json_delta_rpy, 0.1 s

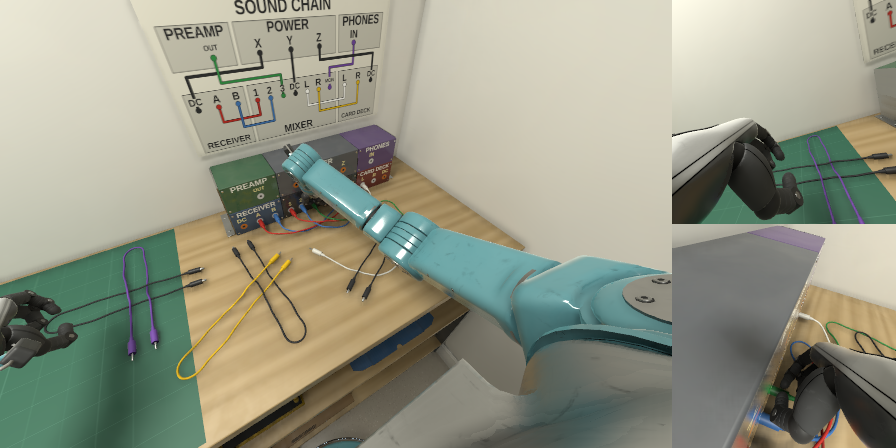R 670 -275 29, 43 24 -87, -12 -94 -32, 1, tips 17 35 106, 19 58 109, 7 45 62. L 525 242 119, 38 -28 -88, -90 -32 -29, 12, tips 17 -28 107, 17 -66 108, 6 -44 74. Base. Head -31 45. Camera 151 -42 512, 61 -36 -71, -52 -86 0

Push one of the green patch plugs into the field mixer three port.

{"right": {"position": {"x": -0.6, "y": 0.0, "z": 11.6}, "grip": 0.07, "thumb": {"thumb_x": 0.0, "thumb_y": -3.1, "thumb_z": -0.1}, "index": {"index_x": -1.1, "index_y": 4.2, "index_z": -0.2}, "middle": {"middle_x": 0.0, "middle_y": -0.5, "middle_z": 1.4}}}
